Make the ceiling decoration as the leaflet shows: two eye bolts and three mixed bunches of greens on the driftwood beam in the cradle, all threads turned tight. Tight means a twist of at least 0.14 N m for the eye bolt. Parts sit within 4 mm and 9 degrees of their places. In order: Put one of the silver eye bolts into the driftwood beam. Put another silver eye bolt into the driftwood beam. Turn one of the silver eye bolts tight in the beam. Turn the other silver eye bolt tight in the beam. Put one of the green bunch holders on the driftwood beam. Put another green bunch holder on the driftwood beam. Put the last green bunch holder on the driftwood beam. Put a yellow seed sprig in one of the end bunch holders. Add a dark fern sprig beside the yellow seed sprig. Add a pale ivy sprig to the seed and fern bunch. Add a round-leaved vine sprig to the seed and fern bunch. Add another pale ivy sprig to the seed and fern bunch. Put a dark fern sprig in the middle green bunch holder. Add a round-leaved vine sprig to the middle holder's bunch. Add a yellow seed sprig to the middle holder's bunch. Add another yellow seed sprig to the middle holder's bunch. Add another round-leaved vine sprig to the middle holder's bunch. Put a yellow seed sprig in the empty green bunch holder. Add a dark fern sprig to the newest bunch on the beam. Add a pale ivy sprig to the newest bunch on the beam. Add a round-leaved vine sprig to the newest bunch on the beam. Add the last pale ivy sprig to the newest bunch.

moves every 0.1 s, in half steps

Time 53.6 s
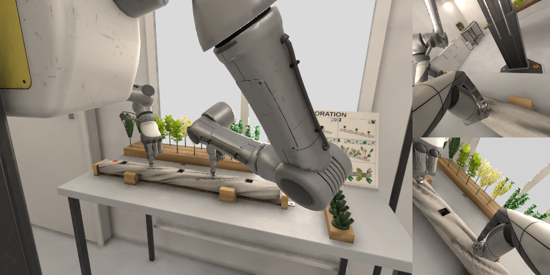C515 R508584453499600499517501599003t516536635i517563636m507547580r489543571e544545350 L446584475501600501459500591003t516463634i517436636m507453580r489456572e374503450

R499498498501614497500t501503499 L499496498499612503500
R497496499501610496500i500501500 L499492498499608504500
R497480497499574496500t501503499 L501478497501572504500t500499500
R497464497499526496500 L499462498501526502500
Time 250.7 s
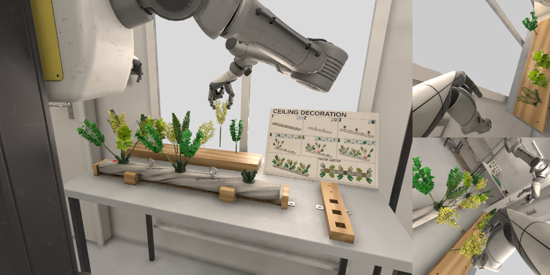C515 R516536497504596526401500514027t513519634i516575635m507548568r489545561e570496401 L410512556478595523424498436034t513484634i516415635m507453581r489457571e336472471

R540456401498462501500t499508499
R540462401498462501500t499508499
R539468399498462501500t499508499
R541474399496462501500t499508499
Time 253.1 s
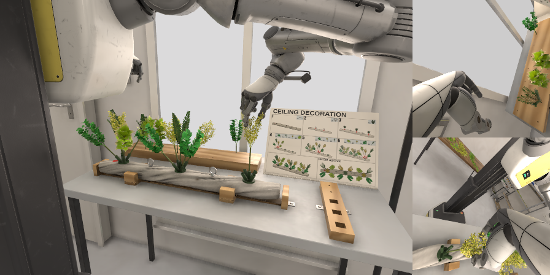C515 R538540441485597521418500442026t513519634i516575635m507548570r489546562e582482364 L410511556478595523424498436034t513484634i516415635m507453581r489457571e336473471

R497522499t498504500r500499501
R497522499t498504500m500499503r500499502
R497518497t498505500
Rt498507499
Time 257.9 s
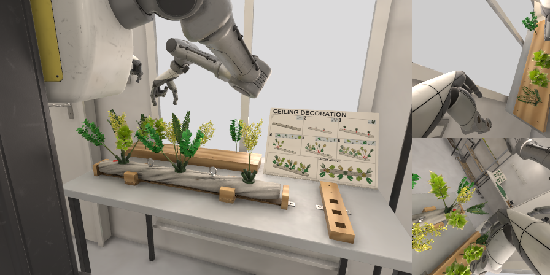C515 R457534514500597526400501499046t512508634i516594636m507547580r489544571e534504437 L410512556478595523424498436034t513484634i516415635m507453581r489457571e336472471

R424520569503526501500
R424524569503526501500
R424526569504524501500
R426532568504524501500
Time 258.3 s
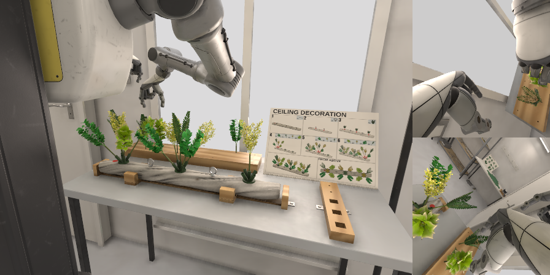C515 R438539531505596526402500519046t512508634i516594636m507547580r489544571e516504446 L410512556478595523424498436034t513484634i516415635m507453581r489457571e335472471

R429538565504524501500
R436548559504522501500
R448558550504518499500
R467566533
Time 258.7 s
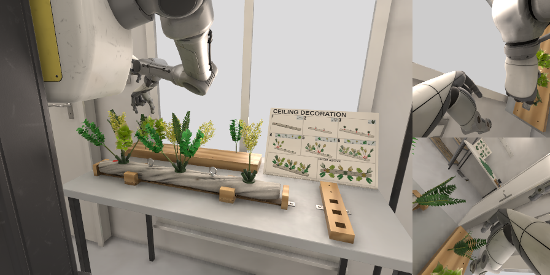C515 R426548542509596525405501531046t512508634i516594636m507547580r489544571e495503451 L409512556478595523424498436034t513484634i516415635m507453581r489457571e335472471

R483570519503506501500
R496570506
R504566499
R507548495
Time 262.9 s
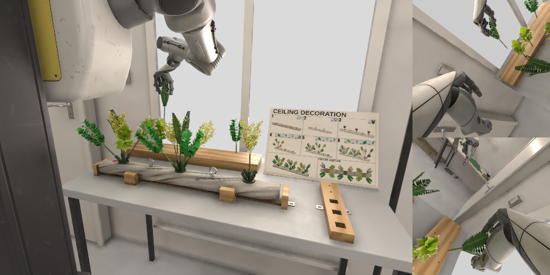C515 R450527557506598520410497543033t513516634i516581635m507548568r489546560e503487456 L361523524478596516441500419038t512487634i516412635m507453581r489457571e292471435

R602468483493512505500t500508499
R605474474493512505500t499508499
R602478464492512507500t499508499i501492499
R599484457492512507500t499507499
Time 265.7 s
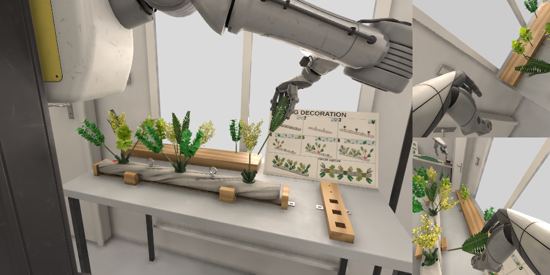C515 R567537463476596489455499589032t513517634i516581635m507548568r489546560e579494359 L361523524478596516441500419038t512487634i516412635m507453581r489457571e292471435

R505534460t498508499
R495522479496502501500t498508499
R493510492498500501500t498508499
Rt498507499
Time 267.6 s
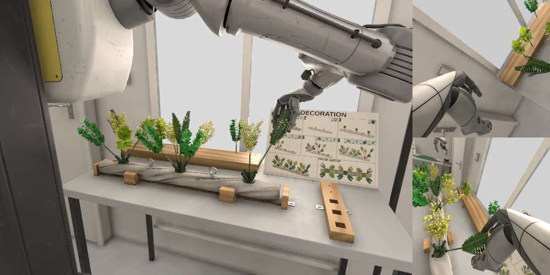C515 R566547455474596487457500590032t513517634i516581635m507548568r489546560e577498354 L361523524478596516441499419038t512487634i516412635m507453581r489457571e292471436

R487516492t497507499
R487518492t497508499
R487518492t497508499
R487518492t497508499
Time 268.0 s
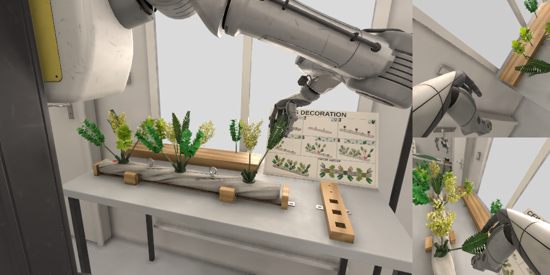C515 R564551454474596487457500590032t513517634i516581635m507548568r489546560e576500352 L361523524478596516441500419038t512487634i516412635m507453581r489457571e292471436

R487518492t497507499
R489516493t497507499
R492508494t497508499
Rt497508499
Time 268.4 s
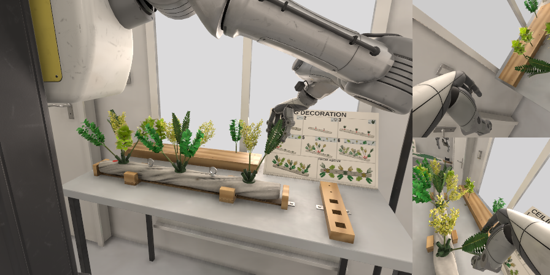C515 R562554453474596487457500590032t513517634i516581635m507548568r489546560e575501351 L361523524478596516441500419038t512487634i516412635m507453581r489457571e292471436

Rt497508499
Rt497507499
R499500498t498504500i500496500 L502500499t500498500i500503500
R502500499t500501500i500499500 L513500502t500497500i500504500m500500499
R503502501t500499500i500501500 L529504505t500501500i500501500
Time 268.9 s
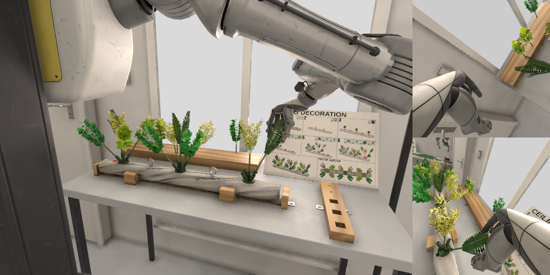C515 R562555453474596487457500590033t513516634i516581635m507548568r489546560e575502351 L362523524478596516441500419036t513485634i516414635m507453580r489457571e293471436

R504502501 L554510509t500501500i500501500
R504504501t500499500i500501500 L574516512t500497500i501505500m500500499r500500499
R506504500t500499500i500501500 L589516513502504499500t500499500i500501500m500500501r499500500
R507504502t499496500i500504500 L596518513502506499500i500501500m500500501r499500500
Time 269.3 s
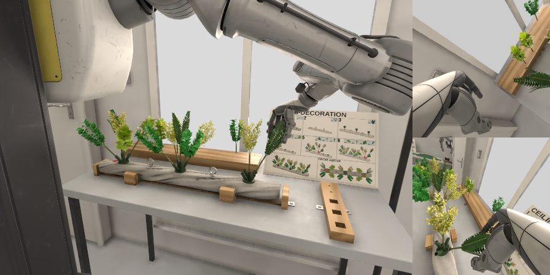C515 R563556454474596487457500590035t513514634i516583635m507548568r489546560e575502352 L377526527478596516441500420033t513484634i517417635m507453579r489457571e301479446

R506502500t499493500i500510500m500500502r500498504 L599520512503506501500t500499500i500497500r500500501
R507498502t498491500i500512500m500499506r500497507 L599522512503508501500t500499500i500498500r501500500
R510488503m500500506r500498508 L600520514503508501500e577528551
R515472507t499497500m500500507r500499506 L599522512503508501500
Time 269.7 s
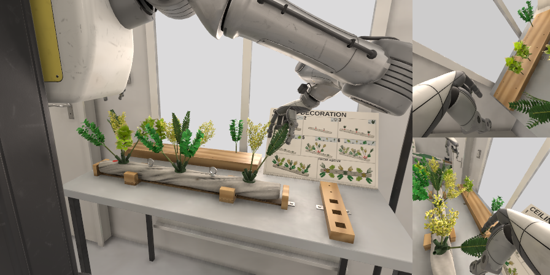C515 R565556454473596487457500590049t511506634i516595635m507548573r489544567e575502353 L398531531478596518436500423034t513484634i516415635m507453580r489457571e316486457

R526452514502498499500m500500506r500500504 L599522512503508501500
R531438523503492497500i500501500m500499505r500500503 L595524511502508499500
R528428537506486494500 L595524511502508499500
R517426549510480492500m500500502 L595526511503508501500
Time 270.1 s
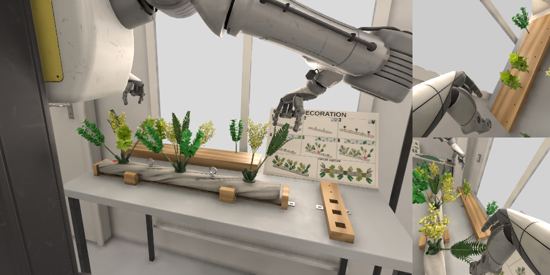C515 R571544460476596488452499588050t511505634i516596635m507547579r489544571e578497359 L419536534478596520432500426034t513484634i516415635m507453580r490457571e334492465

R503428563514474491500 L595528511503506501500
R489436572514470491500 L591530511502506499500e588516520
R477444578515470488500 L584536509502506499500e581516514
R468454579515470488500 L568542506e572522507
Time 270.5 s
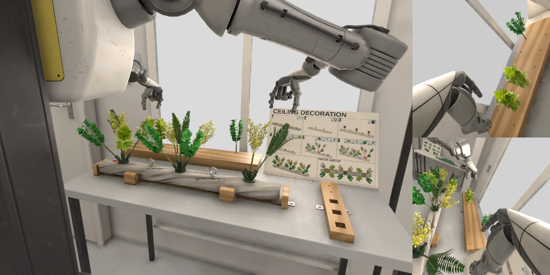C515 R571531475485599494435495576051t511505634i516596635m507547580r489544571e578494376 L439543537478595521429499430034t513484634i516414635m507453580r490457571e352496469

R460462580515470488500 L546552503e554528498
R454466582516472490500 L524556502
R449474584516472490500 L506558498
R444482583515470488500 L499550496
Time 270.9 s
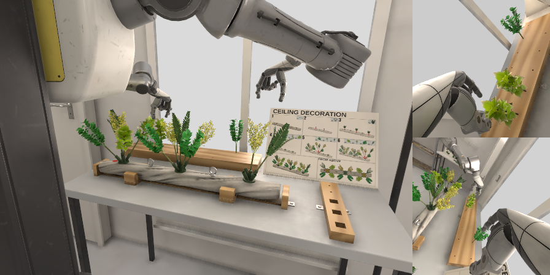C515 R562525493492600502420492560051t511505634i516596635m507547580r489544571e573493395 L447554537478595521429499430034t513484634i516414635m507453580r490457571e360501468

R444488581515470488500 L495538498
R441492580515470488500 L497522499
R439498579516470490500
R437502575516470490500 L499500496
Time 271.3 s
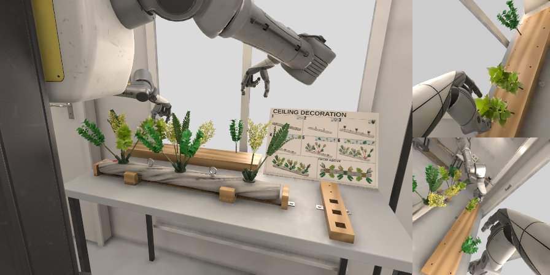C515 R551524511498599511408494540051t511505634i516597635m507547580r489544571e564492414 L446560538478595522429500430034t513484634i516414635m507453580r490457571e361505467

R440504570516472490500
R448504558513476489500 L497498497
R463504539510484492500
R477502519507492495500
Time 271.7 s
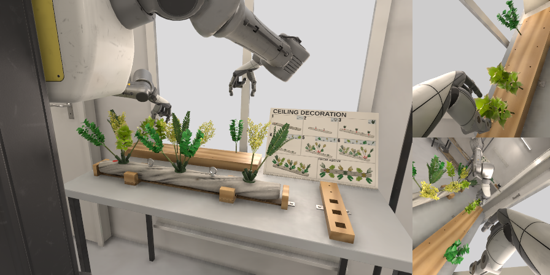C515 R541525524502598520403497522051t511505634i516597635m507547580r489544571e555491427 L446560538478595522429500430034t513484634i516414635m507453580r490457571e361505467

R491500503
hold
R499498496
R497498499500500500500
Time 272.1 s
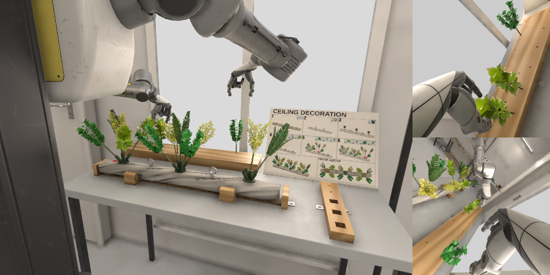C515 R540526525502598521402498521051t511505634i516597635m507547580r489544571e554491428 L446560537478595522429500430034t513484634i516414635m507453580r490457571e361505467

hold
hold
hold
hold
R496496495
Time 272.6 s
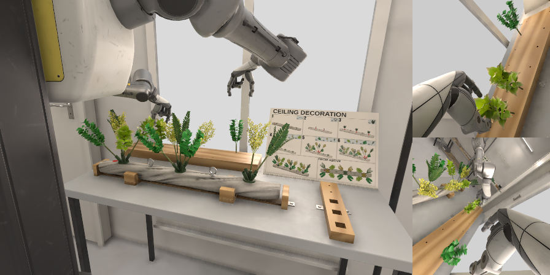C515 R540526526502598521402498521051t511505634i516597635m507547580r489544571e554491428 L446560537478595522429500430034t513484634i516414635m507453580r490457571e361505467

hold
hold
Li500501500
Lt501496500i500504500
Li500505500
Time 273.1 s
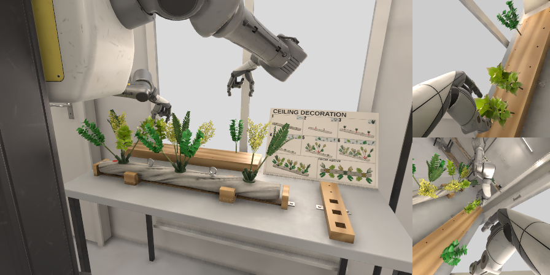C515 R540526525502598521402498521051t511505634i516597635m507547580r489544571e554491428 L446560537478595522429500430031t513482634i516417635m507453580r490457571e361505467

Li500505500
Lt501497500i500505500
Lt501497500i500505500
Lt501497500i500505500
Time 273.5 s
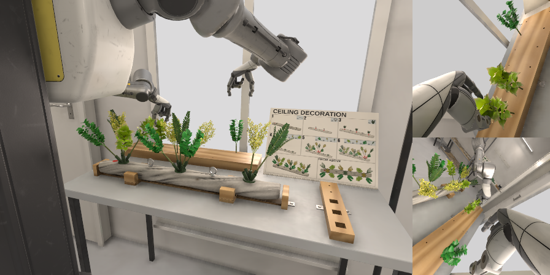C515 R540526525502598521402497521051t511505634i516597635m507547580r489544571e554491428 L446560537478595522429500430024t514478634i517423636m507453580r490457571e361505467

Lt501496500i500505500
Lt501496500i500505500
Lt501496500i500505500
Lt501496500i500505500
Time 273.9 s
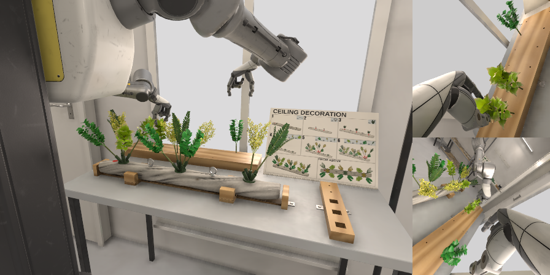C515 R540526525502598521402497521051t511505634i516597635m507547580r489544571e554491428 L446560537478595522429500430017t515474634i517429636m507453580r490457571e361505467

Lt501496500i500505500
Lt501496500i500506500
Lt500499500i500503499
Lt500494499i500506498m500500498r500500498
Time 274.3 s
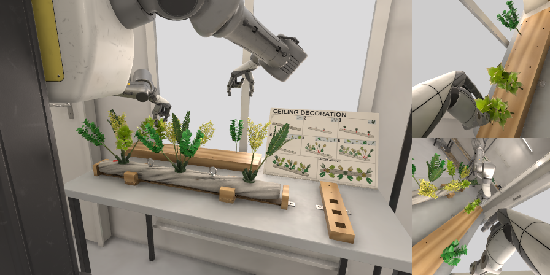C515 R540526525502598521402497521051t511505634i516597635m507547580r489544571e554491428 L446560537478595522429500430014t515473634i517432636m507453580r490457571e361505467

Lt501491498i501508497m500500496r500500497
Lt501491498i501507498r500500497
L497488497t500490498i501508498m500500497r500500497
L497474497t500491498m500500497r500500497
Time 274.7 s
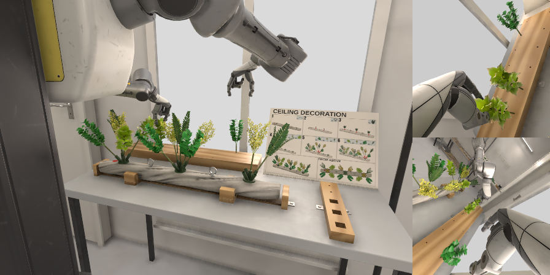C515 R540526525502598521402497521051t511505634i516597635m507547580r489544571e554491428 L446559537478595522429500430012t515471634i517433635m507453576r490456567e361505467

L497452499t500491498m500500497r500500497
L499430498t500491498m500500497r500500497
L503410497t500492498m500500497r500499497
L503400497t500492498m500500497r500499497e500444523
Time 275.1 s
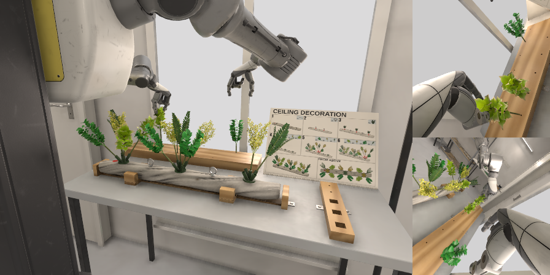C515 R540526525502598521402497521051t511505634i516597635m507547580r489544571e554491428 L447544537479595522429500430012t515470634i517433635m507453572r490456563e359499469

L508394497t500492498m500500497e504438524
L513390495t500492498m500500497r500499498e512440521
L518390492t500492498m500500497e520440521
L523390488t500492498m500499498r499499499e526440519
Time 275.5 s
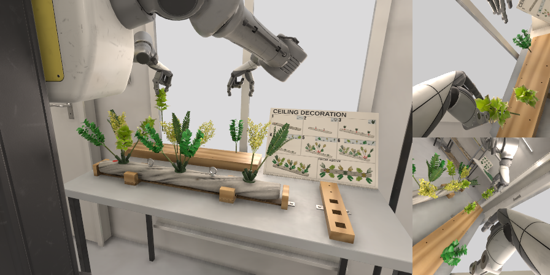C515 R540526525502598521402497521051t511505634i516597635m507547580r489544571e554491428 L450521536479595522429500430011t515470634i517433635m507452569r489455561e360486474

L528390482t500492498r499498499e531442517
L532392476t500492498e535440515
L536398470500502500500t499492498e536440513
L541400465501502497500t499492498
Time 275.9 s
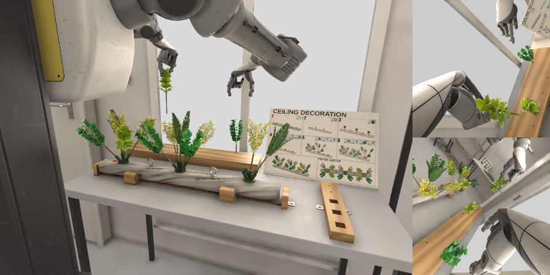C515 R540526525502598521402497521051t511505634i516597635m507547580r489544571e554491428 L457502533479595522428500430011t515470634i517433635m507452568r489453560e366473477

L544406455502504495500t499492498
L547414447506506494500t499492498
L550426436507508491500t499493498
L551438427507510489500t499493498
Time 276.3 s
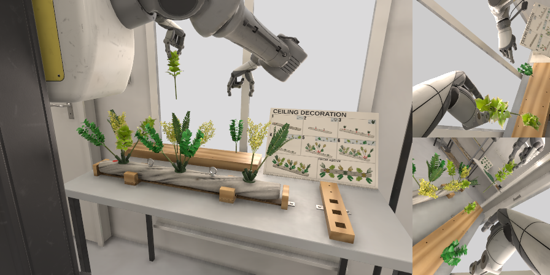C515 R540526525502598521402497521051t511505634i516597635m507547580r489544571e554491428 L469483520485595527425508434011t515470634i517433635m507452568r489453560e373465478

L551454416507510489500t499493498
L551470410507510489500t499492498
L549486404507510489500t499492498
L546502401507510489500t499492498e535516496
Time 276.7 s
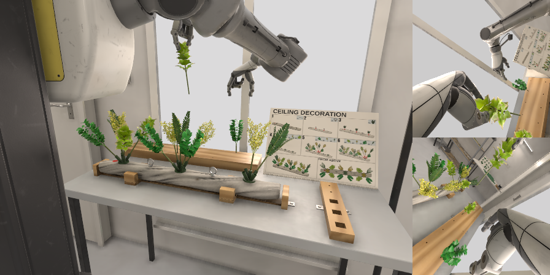C515 R540526525502598521402497521051t511505634i516597635m507547580r489544571e554491428 L480478502495594533422517440011t515470633i517434635m507452568r489453560e379465478

L545516399507510489500t499492498e534524494
L541528399509510488500t499492499e533532493
R497496497 L537538400507510489500t499492499
L533544401507510489500t499492498
